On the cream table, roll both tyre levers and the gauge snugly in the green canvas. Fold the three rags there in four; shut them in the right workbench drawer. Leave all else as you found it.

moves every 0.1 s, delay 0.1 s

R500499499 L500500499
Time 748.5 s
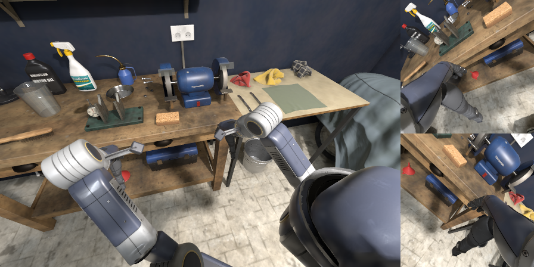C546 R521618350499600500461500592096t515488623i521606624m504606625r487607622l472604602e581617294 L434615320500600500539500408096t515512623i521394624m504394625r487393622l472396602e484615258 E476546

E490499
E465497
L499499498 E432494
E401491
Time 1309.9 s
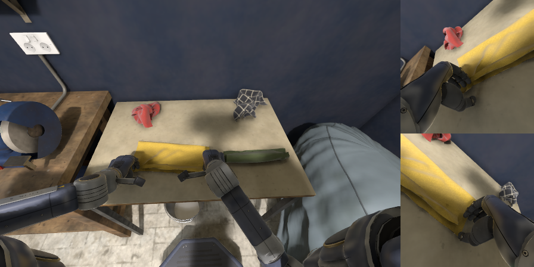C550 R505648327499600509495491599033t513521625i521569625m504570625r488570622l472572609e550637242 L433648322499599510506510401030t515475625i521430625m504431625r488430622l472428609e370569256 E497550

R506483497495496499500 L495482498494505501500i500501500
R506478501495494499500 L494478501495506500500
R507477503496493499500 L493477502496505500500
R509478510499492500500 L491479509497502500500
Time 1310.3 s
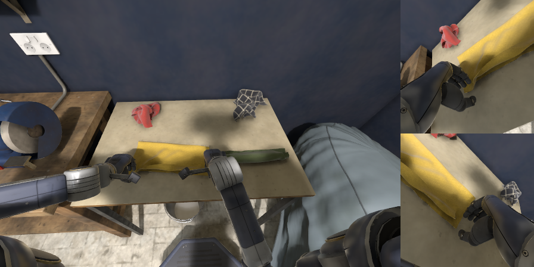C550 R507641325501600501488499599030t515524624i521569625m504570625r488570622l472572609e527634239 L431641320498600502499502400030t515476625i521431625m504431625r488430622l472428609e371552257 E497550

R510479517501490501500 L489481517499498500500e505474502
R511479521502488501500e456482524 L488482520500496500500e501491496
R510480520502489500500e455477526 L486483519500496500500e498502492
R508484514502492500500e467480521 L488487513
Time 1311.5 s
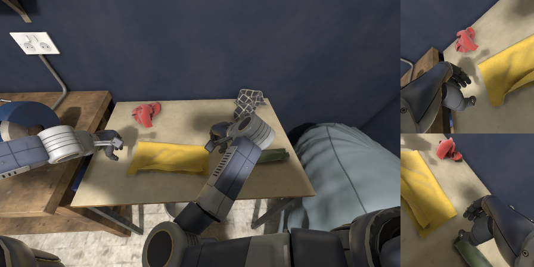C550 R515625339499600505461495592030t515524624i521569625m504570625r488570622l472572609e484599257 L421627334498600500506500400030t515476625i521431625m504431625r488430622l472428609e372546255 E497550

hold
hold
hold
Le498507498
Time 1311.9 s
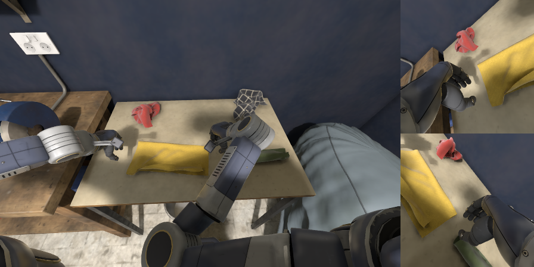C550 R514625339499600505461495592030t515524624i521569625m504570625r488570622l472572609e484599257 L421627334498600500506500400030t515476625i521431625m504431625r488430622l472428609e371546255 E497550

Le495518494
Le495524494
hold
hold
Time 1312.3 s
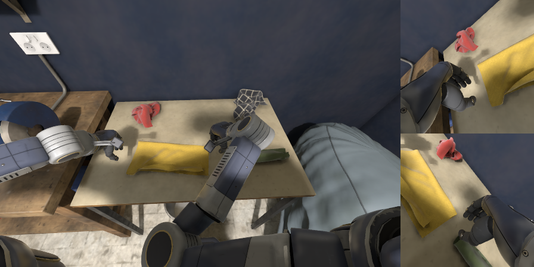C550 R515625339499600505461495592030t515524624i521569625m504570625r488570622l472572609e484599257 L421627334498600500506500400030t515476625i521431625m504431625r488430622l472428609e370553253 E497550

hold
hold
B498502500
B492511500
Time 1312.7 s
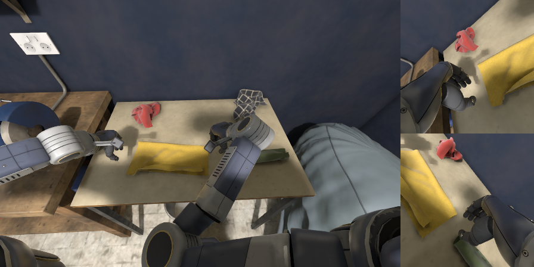C550 R514625339499600505461495592030t515524624i521569625m504570625r488570622l472572609e484599257 L421627334498600500506500400030t515476625i521431625m504431625r488430622l472428609e370553253 E497550

B484523500
B480530501
B481528501
B488517501
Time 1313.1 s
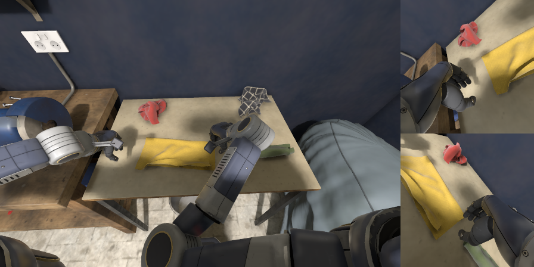C550 R515624340500600506461495592030t515524624i521569625m504570625r488570622l472572609e487599259 L421627334499600501506501400030t515476625i521431625m504431625r488430622l472428609e373553255 E497550

hold
hold
hold
hold
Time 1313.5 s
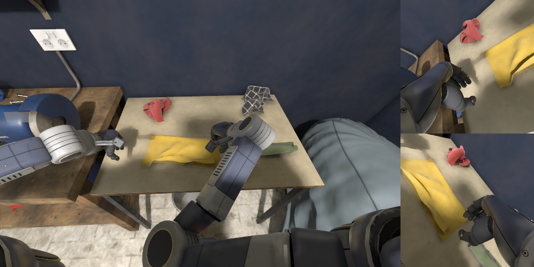C550 R515625339499600505461495592030t515524624i521569625m504570625r488570622l472572609e483599257 L421627334498600500505500400030t515476625i521431625m504431625r488430622l472428609e369553253 E497550

L495500496
hold
hold
hold
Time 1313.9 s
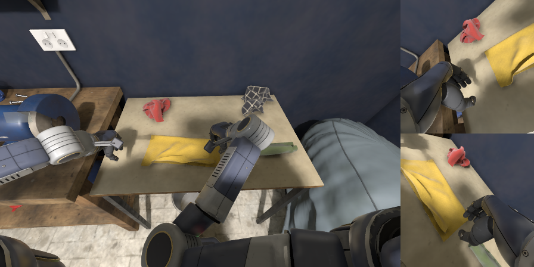C550 R515625340499600505461495592030t515524624i521569625m504570625r488570622l472572609e484599257 L421627334498600500506500400030t515476625i521431625m504431625r488430622l472428609e370553253 E497550

hold
hold
hold
R499500499501499500500
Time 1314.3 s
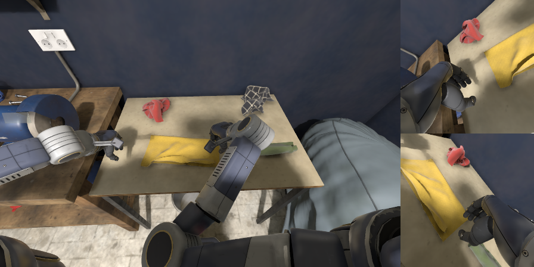C550 R514625339499600505461495592030t515524624i521569625m504570625r488570622l472572609e484599257 L421627334498600500506500400030t515476625i521431625m504431625r488430622l472428609e370553253 E497550

R497501499502498500500
R494502499503496500500e503508492
R492503499504495499500e506512490
R489503499506493499500e508514487
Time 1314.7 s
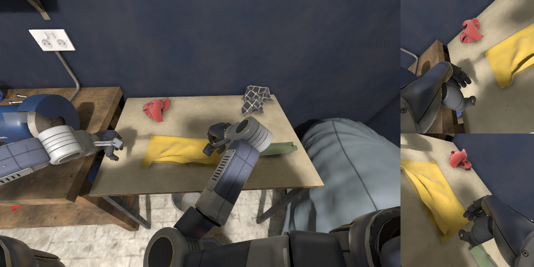C550 R511626340500599510455491589030t515524624i521569625m504570625r488570622l472572609e485602254 L421627334498600500506500400030t515476625i521431625m504431625r488430622l472428609e370553253 E497550

R487504498507492500500e510516485
R485505497507491500500e513519484
R484506496507491500500e516521483
R485507496508490501500e519522482
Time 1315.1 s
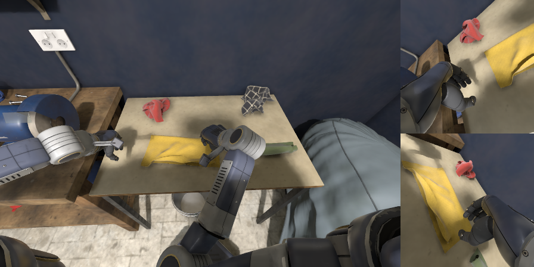C550 R505628339499598520445483582030t515524624i521569625m504570625r488570622l472572609e491610247 L421627334498600500506500400030t515476625i521431625m504431625r488430622l472428609e370553253 E497550

R486508495508490502500e523523483
R488509495507491503500e526524484
R491511495506493505500e530525487
R496512496505494506500e533525489
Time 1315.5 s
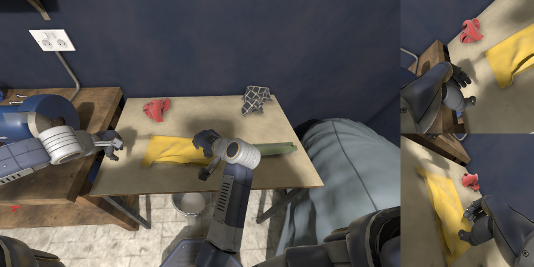C550 R498633338490595530435471570030t515524624i521569625m504570625r488570622l472572609e502621240 L421627334498600500506500400030t515476625i521431625m504431625r488430622l472428609e370553253 E497550

R502512498505495506500e536523492
R507510500504497507500e539522495
R512508502503499508500e543521498
R516505505503500509500e545518501
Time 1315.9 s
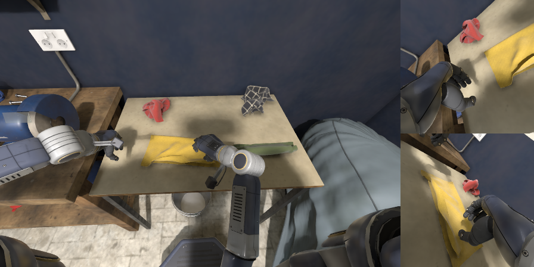C550 R501637339479591535436460566030t515524624i521569625m504570625r488570622l472572609e520631237 L421627334498600500506500400030t515476625i521431625m504431625r488430622l472428609e370553253 E497550

R519500507503500510500e547515504
R521495509503500510500e548513508
R523492510503499509500e549509511
R524492511502498507500
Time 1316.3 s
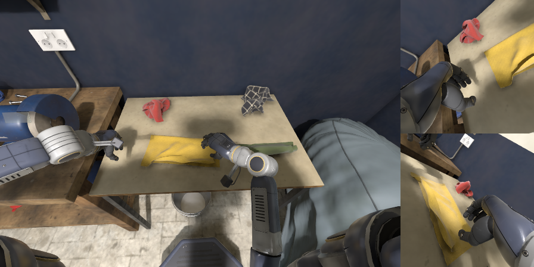C550 R509635343468587539441450563030t515524624i521569625m504570625r488570622l472572609e540636239 L421627334498600500506500400030t515476625i521431625m504431625r488430622l472428609e370553253 E497550

R525492511500497505500
R526496510498496502500e550498520
R527501510496495498500e545495521
R527505509495494495500
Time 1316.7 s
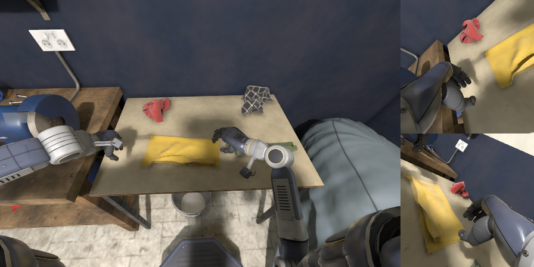C550 R519633347463587534439450561030t515524624i521569625m504570625r488570622l472572609e562636248 L420627334498600500506500400030t515476625i521431625m504431625r488430622l472428609e369553253 E497550

R530508509493494492500
R533508508492494491500
R534506508492494490500
R534501509492494489500
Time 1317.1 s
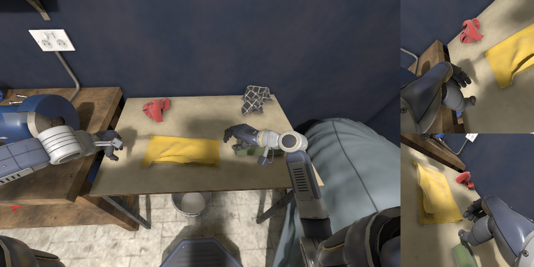C550 R535637351474595519426468559030t515524624i521569625m504570625r488570622l472572609e579630258 L420627334498600500506500400030t515476625i521431625m504431625r488430622l472428609e369553253 E497550

R533496510493495490500
R532491510494496491500
R529487510495497491500
R526483509495497492500
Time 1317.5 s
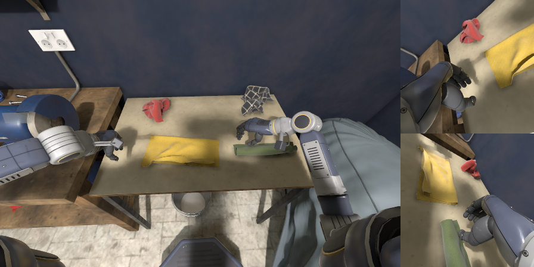C550 R549633355487599508419485557030t515524624i521569625m504570625r488570622l472572609e591619269 L420627334498600500506500400030t515476625i521431625m504431625r488430622l472428609e369553253 E497550

R523481509496498494500
R520479508497498494500
R517479507497498495500
R514480506497499496500
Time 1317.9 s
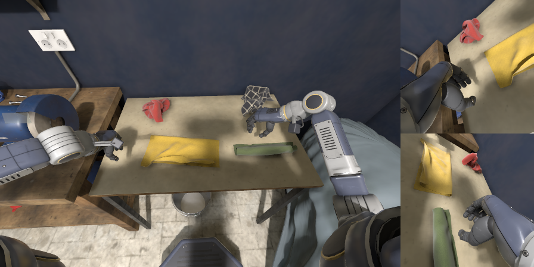C550 R558624359495600503417494555030t515524624i521569625m504570625r488570622l472572609e597609278 L420627334498600500506500400030t515476625i521431625m504431625r488430622l472428609e369553253 E497550

R512481506498499496500
R509482505499499497500
R507485503499499498500e506484509
R505488502499499498500
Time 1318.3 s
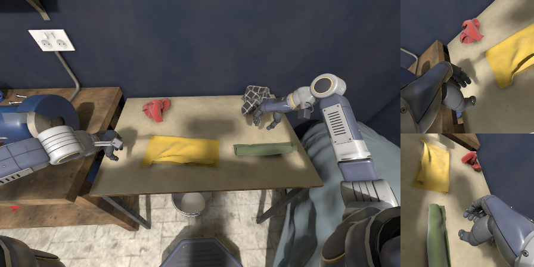C550 R562618361499600500416499554030t515524624i521569625m504570625r488570622l472572609e600602283 L420627334498600500506500400030t515476625i521431625m504431625r488430622l472428609e369554253 E497550

R504491501
R502494500
hold
hold
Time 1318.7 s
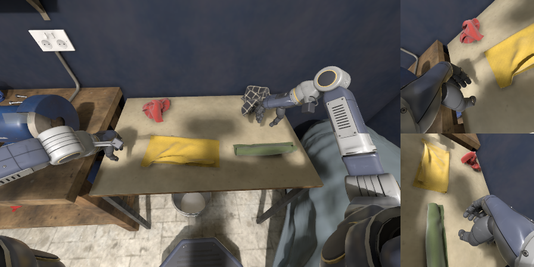C550 R562616361500600500415500553030t515524624i521569625m504570625r488570622l472572609e601600284 L420627334498600500506500400030t515476625i521431625m504431625r488430622l472428609e369554253 E497550

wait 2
L504499503500501500500e500506505
L511498510500502501500e501515515
L520498517500503501500e504524527
L529498521499505501500e507533534
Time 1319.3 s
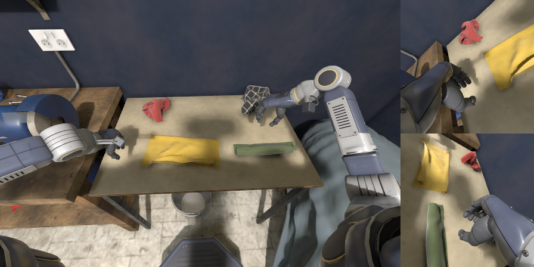C550 R562616361500600500415500553030t515524624i521569625m504570625r488570622l472572609e601600284 L425627338497600500503500400030t515476625i521431625m504431625r488430622l472428609e370560259 E497550

L536500521497505501500e513543540
L541503517494505500500e520547543
L543506511492505499500e526545541
L542510502490505499500e530545535
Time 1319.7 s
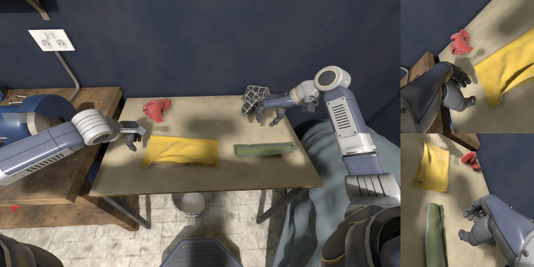C550 R562615361500600500416500553030t515524624i521569625m504570625r488570622l472572609e601600284 L440628345497600493496493400030t515476625i521431625m504431625r488430622l472428609e378578276 E497550

L538511495489505499500e532541528
L531512492489504499500e529534521
L522510491491503500500e523524514
L512506493495502500500e514514507
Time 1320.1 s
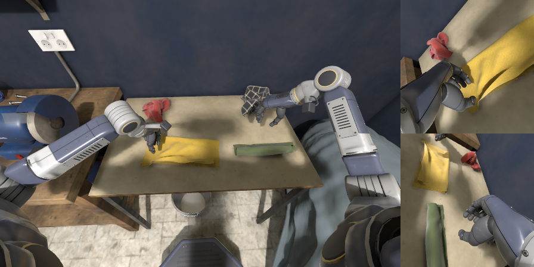C550 R562616361500600500416500553030t515524624i521569625m504570625r488570622l472572609e601600284 L456633342497597476489475404030t515476625i521431625m504431625r488430622l472428609e390593285 E497550

L504502497
hold
L500499499
hold
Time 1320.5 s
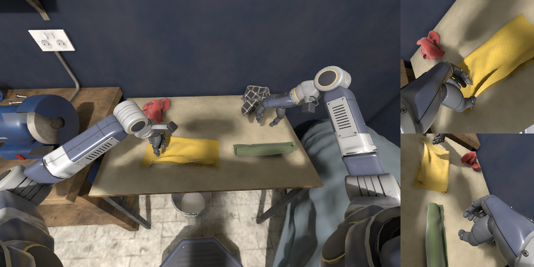C550 R562616361499600500415500553030t515524624i521569625m504570625r488570622l472572609e601600284 L457634341497597474488474404030t515476625i521431625m504431625r488430622l472428609e391595286 E497550

L500500499t500504500i500496500m500496500r500496500l500497500
L500506498499500500500t500512500i500488500m500488500r500488500l501491500
L499512496498500500500t500520500i500481500m500483500r500483500l500482499
L499515495498500500500i500484500m500484500r500486500
L500515495498500500500r500491500l500491499
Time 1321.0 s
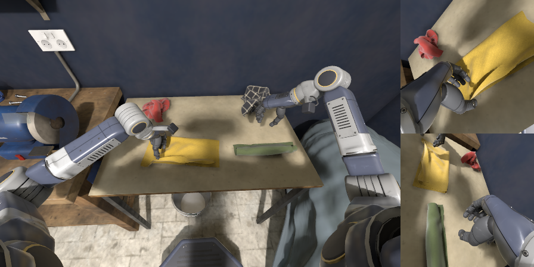C550 R562616361499600500415500553030t515524624i521569625m504570625r488570622l472572609e601600284 L457638340497596472488472405063t515492625i521414625m504415626r487414622l472412609e392597284 E497550

L500515495498500500500
L500514495498500501500
L503509489
L507502484
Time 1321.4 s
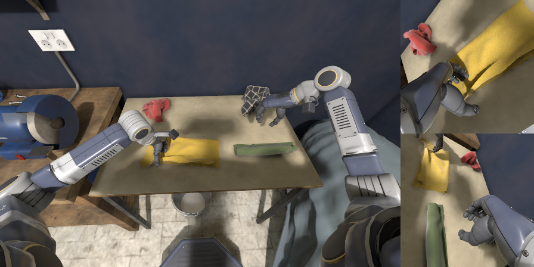C550 R562616361500600500415500553030t515524624i521569625m504570625r488570622l472572609e601600284 L458644337496595469488469406071t515496625i521411625m504411626r487411622l472409609e393600283 E497550

L508499482l500499500e499502497
L508500481e499501498
L507500481
L508500482
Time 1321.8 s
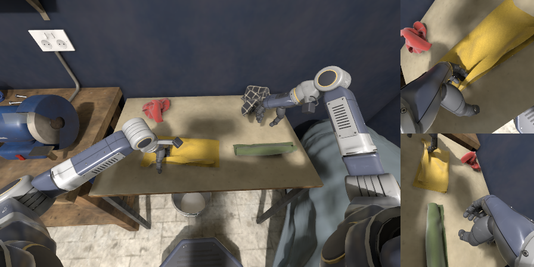C550 R562616361499600500415500553030t515524624i521569625m504570625r488570622l472572609e601600284 L461644330496595470488469406071t515496625i521411625m504411626r487411622l472408608e392601281 E497550

L514500487
L520500493
L523500496
L523500496
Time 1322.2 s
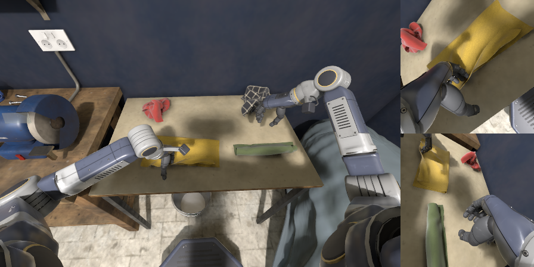C550 R562616361500600500415500553030t515524624i521569625m504570625r488570622l472572609e601600284 L468644326496595470488469406071t515496625i521411625m504411626r487411622l472408608e397603285 E497550

L523499496e515500516
L523499496e515499516
L522500496e516500514
L520500496
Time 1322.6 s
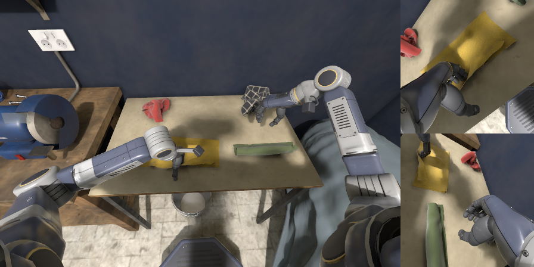C550 R562615361500600500416500553030t515524624i521569625m504570625r488570622l472572609e601600284 L478644324496595469488469406071t515496625i521411625m504411626r487411622l472408608e404602292 E497550

L513500497
hold
hold
hold
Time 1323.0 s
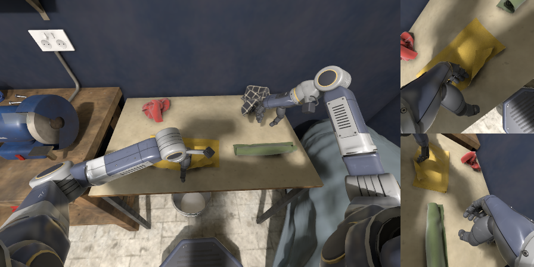C550 R562616361499600500415500553030t515524624i521569625m504570625r488570622l472572609e601600284 L482644324496595469488469406071t515496625i521411625m504411626r487411622l472408608e407603293 E497550

hold
hold
L498499499
hold
hold
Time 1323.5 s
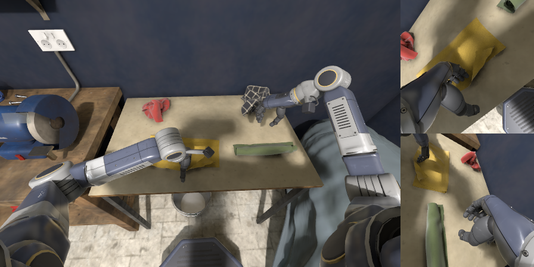C550 R562616361499600500415500553030t515524624i521569625m504570625r488570622l472572609e601600284 L482644324496595469488469406071t515496625i521411625m504411626r487411622l472408608e406603293 E497550

hold
L511500499
L523500498
L527500498
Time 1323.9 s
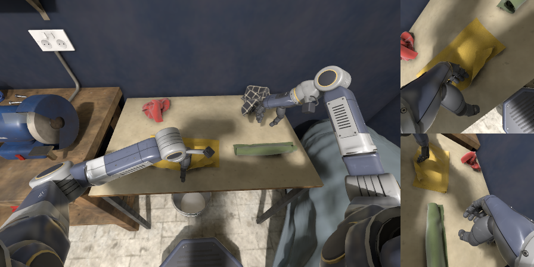C550 R562615361500600500415500553030t515524624i521569625m504570625r488570622l472572609e601600284 L486644324496595469488469406071t515496625i521411625m504411626r487411622l472408608e411603296 E497550

L527500498500500499500e522497514
L527499498
L525500497
L523500496
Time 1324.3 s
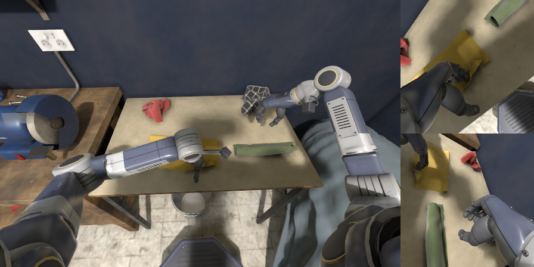C550 R562616361499600500415500553030t515524624i521569625m504570625r488570622l472572609e601600284 L499645323497595469488469406071t515496625i521411625m504411626r487411622l472408608e420602301 E497550

L522499495500501500500
L520499494
L520500494
L520500495
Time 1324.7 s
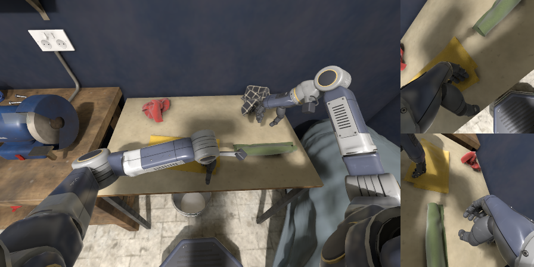C550 R562616361499600500415500553030t515524624i521569625m504570625r488570622l472572609e601600284 L508645321496595469487469406071t515496625i521411625m504411626r487411622l472408608e429602304 E497550

L519498495e518495507
L515489497e515491508
L510479500e512489508
L507475501e510488507
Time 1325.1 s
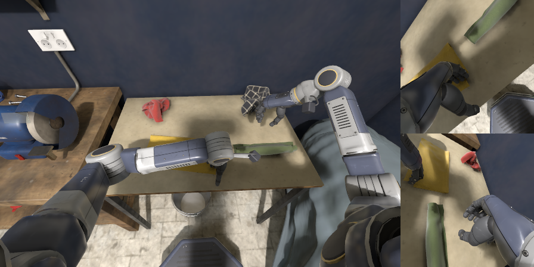C550 R562615361499600500415500553030t515524624i521569625m504570625r488570622l472572609e601600284 L515640320496595469487469406071t515496625i521411625m504411626r487411622l472408608e436599307 E497550

L505477502501499500500e509488507
L498485509506497499500
L489493517511494499500
L484497520513492499500
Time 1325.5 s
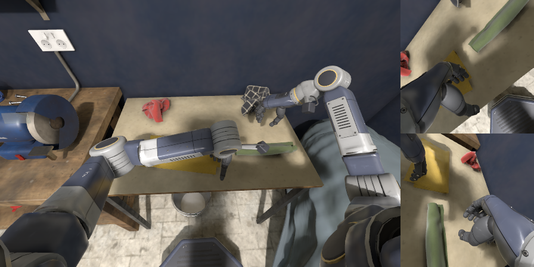C550 R562616361499600500415500553030t515524624i521569625m504570625r488570622l472572609e600600284 L515633325498597477492477403071t515496625i521411625m504411626r487411622l472408608e436595309 E497550

L484498521514492500500
L485499521514493500500
L486499519513493500500e490498499
L491499511508496500500e493497500
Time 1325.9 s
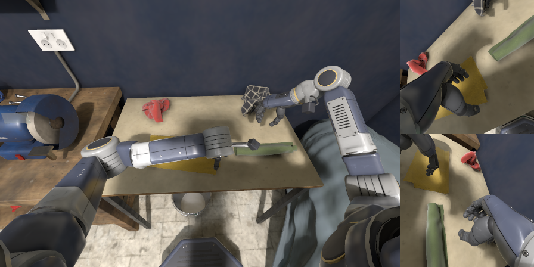C550 R562615361499600500415500553030t515524624i521569625m504570625r488570622l472572609e601600284 L509633334500600495502495400071t515496625i521411625m504411626r487411622l472408608e432595308 E497550

hold
hold
hold
R493502495500498499500t500497500i500503500m500503500r500503500l500503500 L490500499500506500500t500493500i500509500m500508500r500508500l500508501
